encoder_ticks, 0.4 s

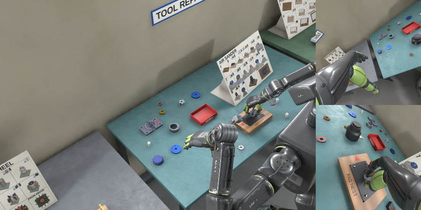R joints 97 72 -124 123 -123 32 -145, 403 -244 909, -4 3 -100, 85 52 -2, 19, tips 15 27 124, 24 61 125, 6 63 125, -11 43 56, -22 41 51. L joints 104 88 -47 130 103 -106 44, 291 341 1248, 0 0 -100, -100 0 0, 96, tips 15 12 123, 21 -106 124, 4 -106 125, -13 -107 122, -28 -104 102. Torso joints 470. Base. Camera -196 959 2266, 55 -47 -69, -72 -69 -10
3151,2872,633,3443,649,2415,399,19,15,27,124,24,61,125,6,63,125,-11,43,56,-22,41,51,3228,3049,1514,3530,3215,847,2545,96,15,12,123,21,-106,124,4,-106,125,-13,-107,122,-28,-104,102,470,0,0,2048

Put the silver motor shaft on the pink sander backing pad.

3027,2834,747,3532,364,2702,957,4,17,43,120,22,52,122,6,57,122,-11,43,56,-22,41,51,3228,3049,1514,3530,3215,847,2545,96,15,12,123,21,-106,124,4,-106,125,-13,-107,122,-28,-104,102,470,0,0,2048
